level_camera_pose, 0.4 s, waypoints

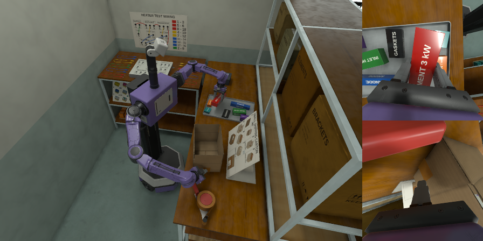R 139 1194 692, 57 59 57, -54 -25 80, 0. L 305 1166 1376, -8 98 -19, -84 4 54, 55. Base. Camera 1276, -1 72 69, 100 1 0
R535799423557559557446475580000 L576792594492598481416504554055 B500500500

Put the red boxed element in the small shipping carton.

L571779579485596474455517588049
